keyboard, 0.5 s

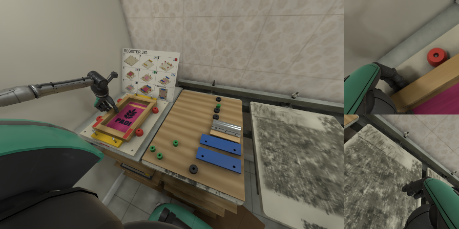R 509 329 87, 2 100 0, 50 -1 87, 96, tips 15 -12 123, 21 106 124, 4 106 125, -13 107 122, -28 104 102. L -363 443 491, 27 96 -6, 89 -28 -36, 38, tips 15 -21 125, 24 -74 126, 7 -74 126, -10 -42 57, -22 -41 52. Base. Head 30 38. Camera 1286, -3 71 71, 100 5 0

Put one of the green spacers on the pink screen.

L> d1 r24 z2 thumb 0 -1 0 index 0 3 0 middle 0 3 0 ring 0 1 6 little 0 0 3
